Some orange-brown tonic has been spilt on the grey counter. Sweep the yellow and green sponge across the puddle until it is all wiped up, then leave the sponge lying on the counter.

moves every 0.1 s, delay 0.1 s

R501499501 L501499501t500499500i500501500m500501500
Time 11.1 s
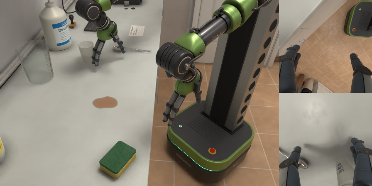C539 R469641486500600500423500437126t500425646i512574647m488574647e518554526 L539641400500600500577500563126t500575645i512426647m488426647e588554441

R500498500499500501500 L500497499500498501500t500491500i500509500m500509500
R498496498498500502500 L497494495500495503500t500488500i500512500m500512500
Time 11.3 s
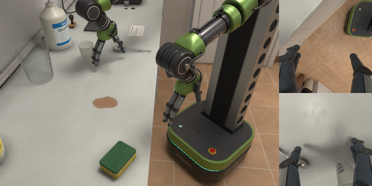C539 R469641486500600500423500437126t500425646i512574647m488574647e518554526 L539641400500600500577500563126t500574646i512427647m488427647e588554441

R496495496497500503500 L493491490499490505500t500489500i500511500m500511500
R494493495496500505500 L490489486499486507500t500489500i500511500m500511500
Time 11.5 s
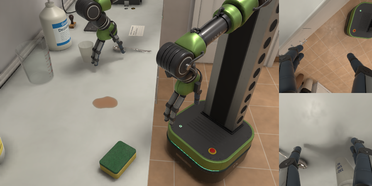C539 R468640485499600499423499437126t500425646i512574647m488574647e518555526 L538640399498600500575501566112t500565646i512436647m488436647e588554440

R492492494496500506500 L487487483499483509500t500497500i500502500m500502500
R491491493495500506500 L486485481500481510500t500487501i500510501m500510501
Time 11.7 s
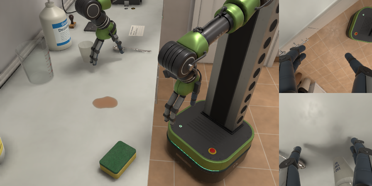C539 R467639484496600497423495437126t500425646i512574647m488574647e519555527 L536638396495600499569505572101t500560646i512442647m488442647e588553439

R489490491494500507500 L484485481500480511500t500498500i500500499m500500499
R488489490494500508500 L482485481500480512500t500490501i500508501m500508501
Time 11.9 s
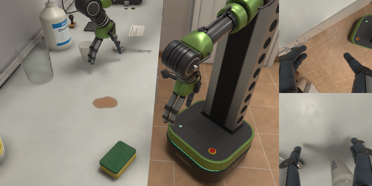C539 R465638483493600494423491437126t500425646i512574647m488574647e520557528 L533636393489599498561508579093t500555646i512445647m488445647e589553437

R488487490493500509500 L481487482500480512500t500502499i500500499m500500499
R489486491493500509500 L480488483500480512500t500493499i500506500m500506500
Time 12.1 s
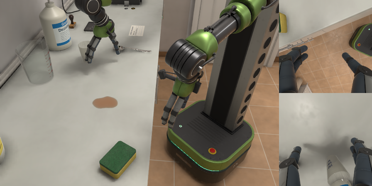C539 R462636481488599490423485437126t500425646i512574647m488574647e521558528 L529634390483598496550512585088t500552647i512447647m488447647e590552435

R489485492492500509500 L479489484499479512500t500504499i500499499m500499499
R490484492492500509500 L478490485499479512500i500498500m500498500
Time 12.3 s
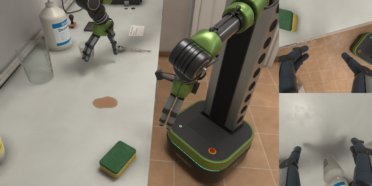C539 R460633478482597485425477438126t500425646i512574647m488574647e523560530 L525632386476597493536516592085t500551646i512449647m488449647e591551433

R491483494493500509500 L478492486499479512500
R493483494493500510500 L478493486500480511500
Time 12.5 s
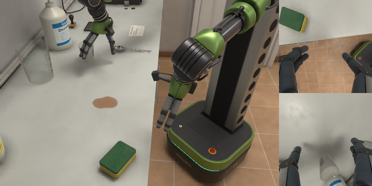C539 R458631477478596482426472439126t500425646i512574647m488574647e524561531 L522631384472595490527518595090t500554646i512447647m488447647e591552433

R495483496493500510500 L479493486500480511500
R498483498492500510500 L479493486500480511500
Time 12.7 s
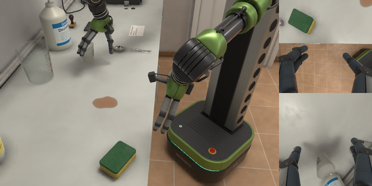C539 R457629476473594478427465441126t500425646i512574647m488574647e526563532 L518630381467594486515519597092t500555646i512446647m488446647e592551433

R501483501492500509500 L480494487499479511500
R504483504493500509500 L480494487499479512500
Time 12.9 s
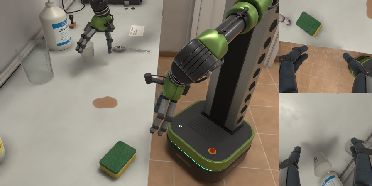C539 R456626475468591474430459442126t500425646i512574647m488574647e528565534 L514629378464591482502520598092t500555646i512446647m488446647e592551432

R507484506493500509500 L481494487499479512500
R510485509493500509500 L481494486499479512500
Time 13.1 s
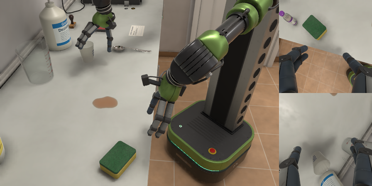C539 R457623476463588470432453444126t500425646i512574647m488574647e532568537 L510628376460589477488520597092t500555646i512446647m488446647e592552433

R513488511493500509500 L482494486499479511500
R516490513493500509500 L482495487499480511500
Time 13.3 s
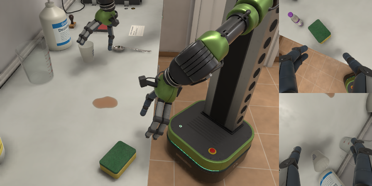C539 R459620478458584466435446447126t500425646i512574647m488574647e538572542 L506627372457586470472519594092t500555646i512446647m488446647e593553433

R518494515492500509500 L482495488499480511500
R520497516492500509500 L483496489499480512500
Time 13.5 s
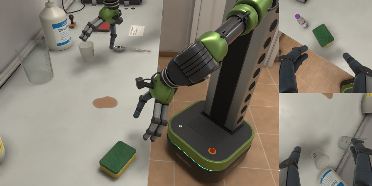C539 R461619479455581464437442448126t500425646i512574647m488574647e540573544 L504626370456583466464518591092t500555646i512446647m488446647e593553434

R519500516492500509500 L483496491500479512500
R518502515493500508500 L483497492500479512500
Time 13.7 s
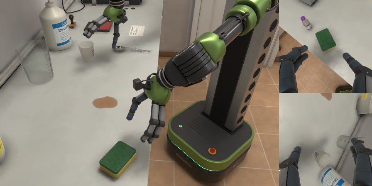C539 R464619482451577460440436451126t500425646i512574647m488574647e546576549 L501626368455581461452515586092t500555646i512446647m488446647e593553434

R516504513494500508500 L484498494500479512500
R515506512494500507500 L484499495499480511500
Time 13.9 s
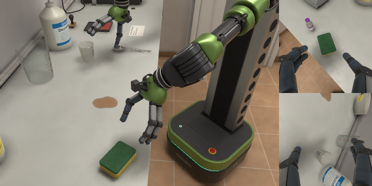C539 R466619484447573457443432454126t500425646i512574647m488574647e551578553 L498625367455578456441511580092t500555646i512446647m488446647e592554435

R513506510495500507500 L487500496499481511500
R512505509495500506500 L490501497500482510500
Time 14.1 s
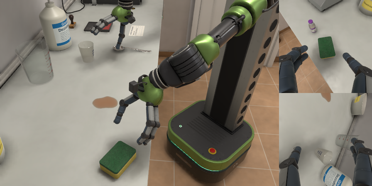C539 R469620486444570455446428456126t500425646i512574647m488574647e556580557 L495625365456575450431508572092t500555646i512446647m488446647e592554437

R510504508496500505500 L493502499500484508500
R508503507497500504500 L496501499500487506500
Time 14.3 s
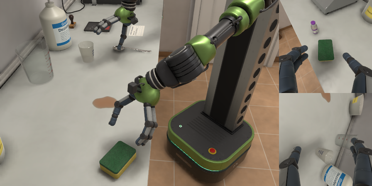C539 R470621487442566453449425458126t500425646i512574647m488574647e560581560 L493626365457572446424503565092t500555646i512446647m488446647e591555438

R506503505498500503500 L498500500500491504500
hold
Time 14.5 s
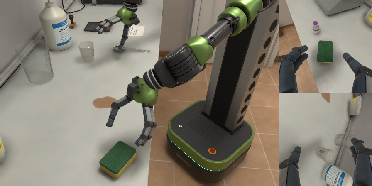C539 R472621488441564452450424459126t500425646i512574647m488574647e562581562 L492626364459571443419501559092t500555646i512446647m488446647e590555439

hold
hold
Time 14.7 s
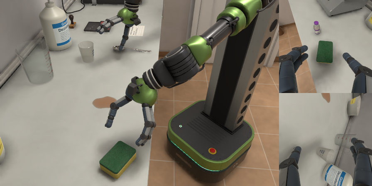C539 R472622488440563451451423460126t500425646i512574647m488574647e564581563 L492626364460571442418500557092t500555646i512446647m488446647e590555440

hold
hold
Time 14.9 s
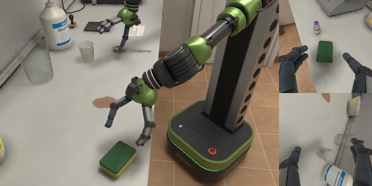C539 R472622488440563451451423460126t500425646i512574647m488574647e564581563 L492626364460571442418500557092t500555646i512446647m488446647e590555440

hold
R502499502 L502497502
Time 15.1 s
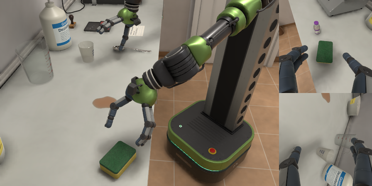C539 R472622488440563451451423460126t500425646i512574647m488574647e564581563 L492626364460571442418500557092t500555646i512446647m488446647e590555440

hold
hold
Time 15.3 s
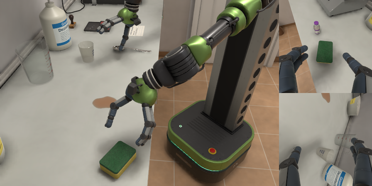C539 R472622488440563451451423460126t500425646i512574647m488574647e564581563 L492626364460571442418500557092t500555646i512446647m488446647e590555440

R501499501
hold
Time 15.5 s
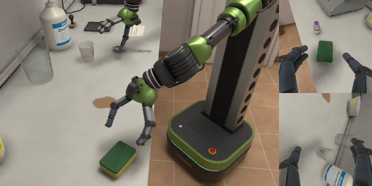C539 R472622489440563451451423460126t500425646i512574647m488574647e564581563 L492626364460571442418500557092t500555646i512446647m488446647e591556440

hold
hold
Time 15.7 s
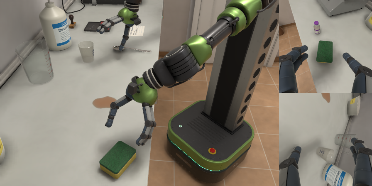C539 R472622489440563451451423460126t500425646i512574647m488574647e564581563 L492626364460571442418500557092t500555646i512446647m488446647e591556440

Le500503500
L502497501
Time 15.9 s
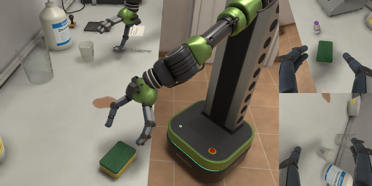C539 R472622489440564451451423460126t500425646i512574647m488574647e564581563 L492626364460571442418500557092t500555646i512446647m488446647e591556440

R501498501e497510498 Le503514503
Re497514497 Le504519503
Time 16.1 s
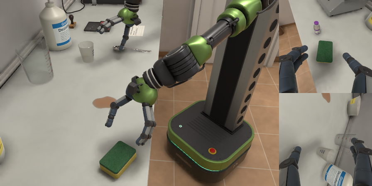C539 R472622489440564451451423460126t500425646i512574647m488574647e564582563 L492626364460571442418500557092t500555646i512446647m488446647e591557440

Re496518497 Le504524504
Re495521496 Le504526504
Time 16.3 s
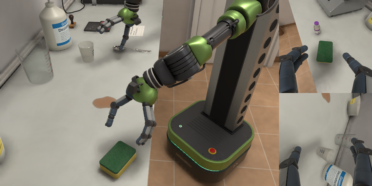C539 R472622489440564451451423460126t500425646i512574647m488574647e563585563 L492626364460571442418500557092t500555646i512446647m488446647e592562442

Re495523496 Le504528504
Re494525495 Le503529503
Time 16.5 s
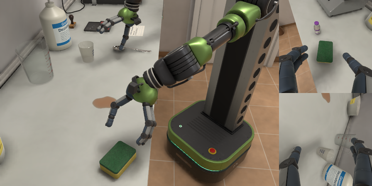C539 R472622489440564451451423460126t500425646i512574647m488574647e563589563 L492626364460571442418500557092t500555646i512446647m488446647e593567442

Re493526495 Le503530503
Re493526494 Le502529502
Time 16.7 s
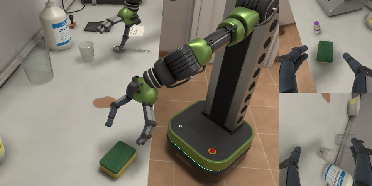C539 R472622489440563451451423460126t500425646i512574647m488574647e563591562 L492626364460571442418500557092t500555646i512446647m488446647e594570443

Re492526494 Le501528501
Re492526493 Le500527500
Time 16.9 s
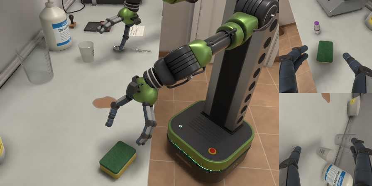C539 R472622489440563451451423460126t500425646i512574647m488574647e562595562 L492626364460571442418500557092t500555646i512446647m488446647e594575443

Re491525493 L500499501e500526500
Re491524493 Le499524500
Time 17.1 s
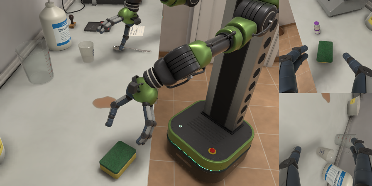C539 R472621489440563451451423460126t500425646i512574647m488574647e560602560 L492626364460571442418500557092t500555646i512446647m488446647e595582444

R501500500e492521493 Le499521499
Re493518494 L501499501e499518499
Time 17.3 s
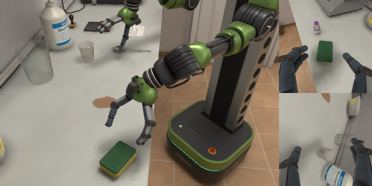C539 R472621489440563451451423460126t500425646i512574647m488574647e559604560 L492626365460571442418500557092t500555646i512446647m488446647e595584444

Re494514495 Le499514499
R501500501
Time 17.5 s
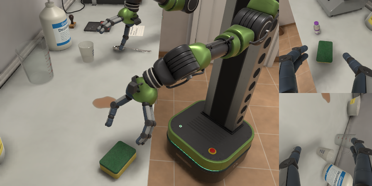C539 R472622488440564451451423460126t500425646i512574647m488574647e558607559 L492626365460571442418500557092t500555646i512446647m488446647e595588444

Re496507497 Le498506499
hold
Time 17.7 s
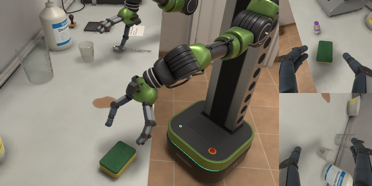C539 R472622488440563451451423460126t500425646i512574647m488574647e558609558 L492626365460571442418500557092t500555646i512446647m488446647e595590444

hold
hold
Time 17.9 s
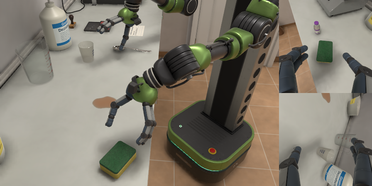C539 R472622489440564451451423460126t500425646i512574647m488574647e558610558 L492626365460571442418500557092t500555646i512446647m488446647e595591444

hold
L499507498
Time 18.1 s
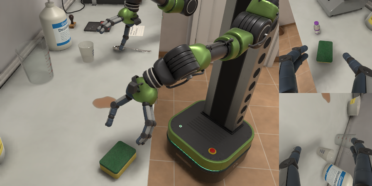C539 R472622489440564451451423460126t500425646i512574647m488574647e557610558 L492626365460571442418500557092t500555646i512446647m488446647e595591444

L496516495500501500500
L494526491
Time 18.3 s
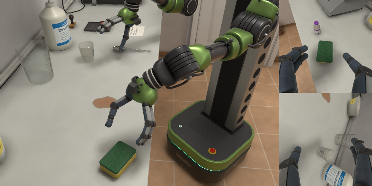C539 R472622489440563451451423460126t500425646i512574647m488574647e557610558 L492627364460571442418500557092t500555646i512446647m488446647e595591444

L492531489
L491534489499501500500
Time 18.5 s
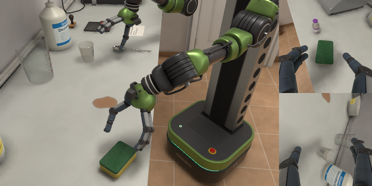C539 R472622489440563451451423460126t500425646i512574647m488574647e557610558 L491631362459571442418500557092t500555646i512446647m488446647e593589442

L492532490
L494527492
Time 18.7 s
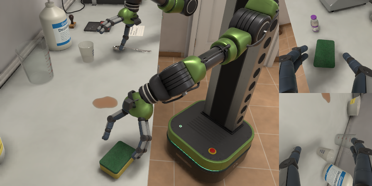C539 R472622488440564451451423460126t500425646i512574647m488574647e557610558 L488639360459570442419500558092t500555646i512446647m488446647e590585439

L496520494
L498512497
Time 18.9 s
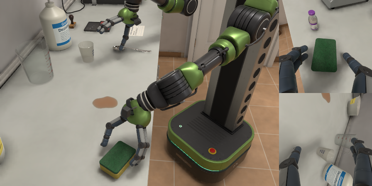C539 R472622489440564451451423460126t500425646i512574647m488574647e557610558 L488642359459570442419500558092t500555646i512446647m488446647e589583438

L500505499
hold
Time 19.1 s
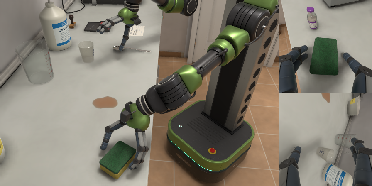C539 R472622489440564451451423460126t500425646i512574647m488574647e558610558 L487644358459570442419500558092t500555646i512446647m488446647e587580436

hold
hold
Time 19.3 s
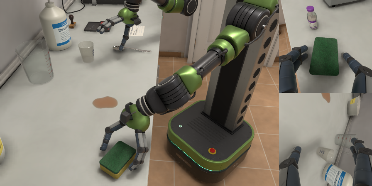C539 R472622489440563451451423460126t500425646i512574647m488574647e558610558 L487644358459570442419500558092t500555646i512446647m488446647e587580435

Lt500496500i500503500m500503500
Lt500488500i500511500m500511500
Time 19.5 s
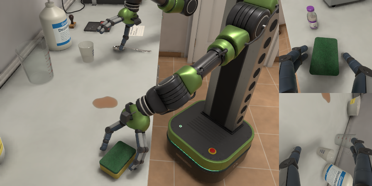C539 R472622489440563451451423460126t500425646i512574647m488574647e558610558 L487644358459570442419500558092t500555646i512446647m488446647e587580435

hold
Lt500489500i500511500m500511500
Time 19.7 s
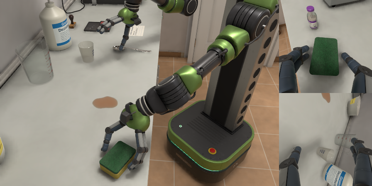C539 R472622489440564451451423460126t500425646i512574647m488574647e558610558 L487644358459570442419500558079t500548646i512452647m488452647e587580435

Lt500489500i500511500m500511500
Lt500496500i500503500m500503500
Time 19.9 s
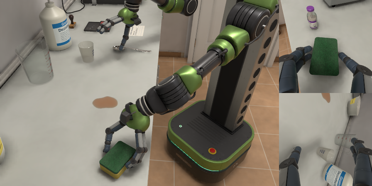C539 R472622489440564451451423460126t500425646i512574647m488574647e558610558 L487644358459570442419500558068t500542646i512458647m488458647e587579435

Lt500487498i500510499m500510499
Lt500499500i500501500m500501500
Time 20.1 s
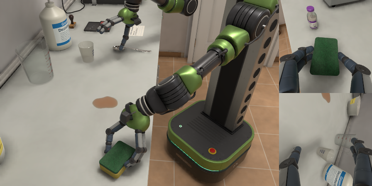C539 R472622489440563451451423460126t500425646i512574647m488574647e558610558 L487644358459570442419500558061t500539646i512461647m488461647e587579435

Lt500489498i500509499m500509499
Lt500480495i500516497m500517497
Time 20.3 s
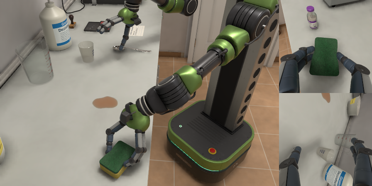C539 R472622489440563451451423460126t500425646i512574647m488574647e558610558 L487644358459570442419500558056t500536645i512463647m488463647e587580435

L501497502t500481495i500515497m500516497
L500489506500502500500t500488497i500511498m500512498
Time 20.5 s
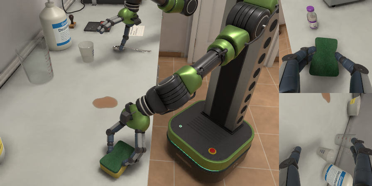C539 R472622489440563451451423460126t500425646i512574647m488574647e558610558 L487644358459570442419500558041t500528644i512470646m488468646e587580435

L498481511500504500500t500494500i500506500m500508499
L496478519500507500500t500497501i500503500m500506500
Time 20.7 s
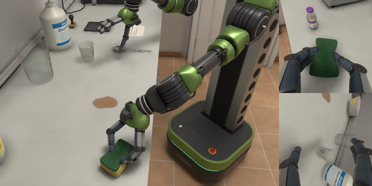C539 R472622489440564451451423460126t500425646i512574647m488574647e558610558 L487643359458570443419500559035t500525643i512474645m488471646e587580436

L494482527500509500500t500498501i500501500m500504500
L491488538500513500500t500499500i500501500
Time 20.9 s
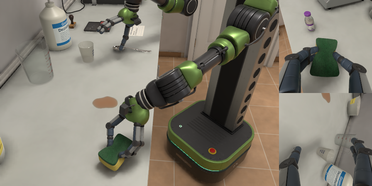C539 R472622489440564451451423460126t500425646i512574647m488574647e558610558 L486639362456570444422500562037t500526644i512474646m488471646e588582438

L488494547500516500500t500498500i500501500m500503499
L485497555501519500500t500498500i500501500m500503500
